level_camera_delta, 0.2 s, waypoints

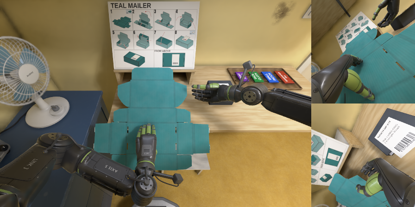R 175 423 465, -95 12 29, 28 74 62, 40, tips 15 19 124, 21 74 126, 4 74 125, -12 75 122, -28 77 109. L -18 559 279, 0 80 60, -1 60 -80, 96, tips 15 12 123, 21 -106 124, 4 -107 125, -13 -107 122, -28 -104 102. Base. Head 0 49. Camera 1410, 0 75 66, 100 0 0

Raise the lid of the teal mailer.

R500500500t500500500i500500500m500500500r500500500l500500500 L500502501506500500500t500500500i500500500m500501500 B500500500
